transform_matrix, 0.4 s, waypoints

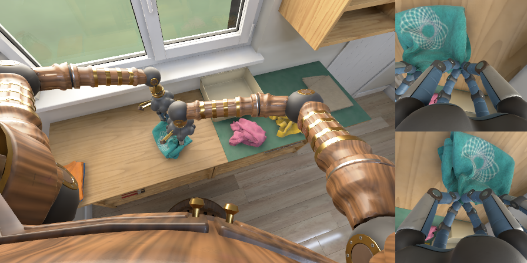R 507 160 945, 18 8 -98, 96 20 19, 12, tips 0 -17 176, 13 0 172, 1 15 176, -8 -1 176. L 607 250 936, -5 -15 -99, 16 97 -16, 3, tips 0 11 179, 15 -1 180, 2 -12 180, -11 2 179. Base. Camera 102 13 1766, 46 7 -88, 15 -99 0
right matrix: -0.207 0.962 0.175 0.507 0.978 0.196 0.077 0.160 0.040 0.187 -0.981 0.945; gripper: 0.012; thumb: 0.000 -0.017 0.176; index: 0.013 0.000 0.172; middle: 0.001 0.015 0.176; ring: -0.008 -0.001 0.176
left matrix: -0.986 0.160 -0.045 0.607 0.165 0.974 -0.152 0.250 0.020 -0.158 -0.987 0.936; gripper: 0.003; thumb: 0.000 0.011 0.179; index: 0.015 -0.001 0.180; middle: 0.002 -0.012 0.180; ring: -0.011 0.002 0.179
base: 0.000 0.000 0.000

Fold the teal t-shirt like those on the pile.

right matrix: -0.296 0.940 0.171 0.500 0.955 0.288 0.075 0.166 0.021 0.185 -0.982 0.972; gripper: 0.000; thumb: 0.000 0.003 0.163; index: -0.005 0.000 0.159; middle: 0.000 -0.015 0.153; ring: 0.023 0.000 0.152
left matrix: -0.968 0.246 -0.052 0.594 0.251 0.955 -0.159 0.264 0.010 -0.167 -0.986 0.966; gripper: 0.000; thumb: 0.000 -0.016 0.160; index: -0.024 0.000 0.150; middle: 0.000 0.028 0.149; ring: 0.027 0.000 0.150
